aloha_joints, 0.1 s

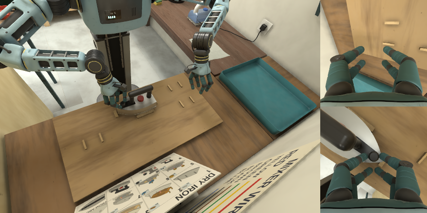R joints 61 62 -83 134 -125 69 -52, 389 -143 884, 27 20 -94, 59 -80 0, 23, tips 18 -20 131, 19 20 131, -19 9 127, -19 -9 127. L joints 89 63 -100 119 -119 67 -116, 503 230 935, 43 0 -91, -91 0 -43, 40, tips 19 28 131, 19 -28 131, -19 -28 131, -19 28 131. Torso joints 710. Base. Camera 803 -249 1507, -42 36 -83, 49 86 13
[1.547, 1.093, -1.752, 2.080, -2.078, 1.176, -2.028, 0.36, 0.019, 0.028, 0.131, 0.019, -0.028, 0.131, -0.019, -0.028, 0.131, -0.019, 0.028, 0.131, 1.059, 1.090, -1.449, 2.332, -2.182, 1.208, -0.915, 0.21, 0.018, -0.020, 0.131, 0.019, 0.020, 0.131, -0.019, 0.009, 0.127, -0.019, -0.009, 0.127, 0.710, 0.000, 0.000, 0.000]

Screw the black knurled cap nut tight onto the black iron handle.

[1.547, 1.092, -1.752, 2.078, -2.077, 1.175, -2.029, 0.36, 0.019, 0.028, 0.131, 0.019, -0.028, 0.131, -0.019, -0.028, 0.131, -0.019, 0.028, 0.131, 1.120, 1.127, -1.449, 2.176, -1.826, 1.098, -1.781, 0.22, 0.018, -0.020, 0.131, 0.019, 0.019, 0.130, -0.019, 0.016, 0.129, -0.019, -0.016, 0.129, 0.710, 0.000, 0.000, 0.000]
